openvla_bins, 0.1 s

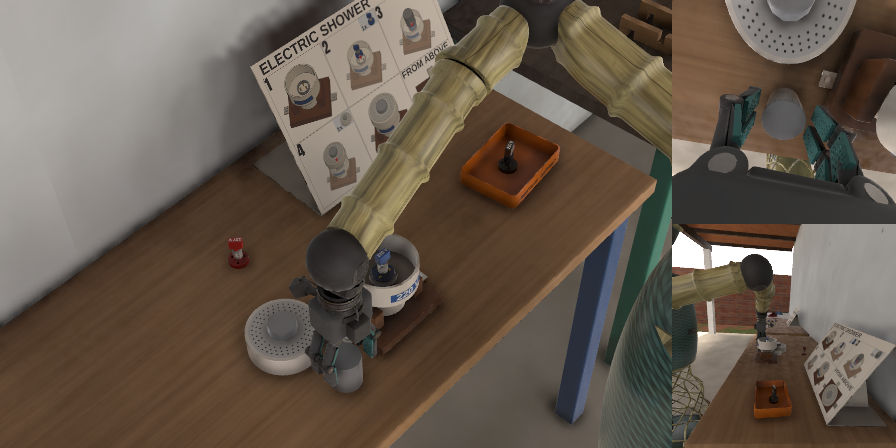R 12 202 1595, 5 66 75, 76 -51 41, 68. Camera 1388, -5 -66 -75

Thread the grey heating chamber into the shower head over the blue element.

128 128 128 128 128 128 63
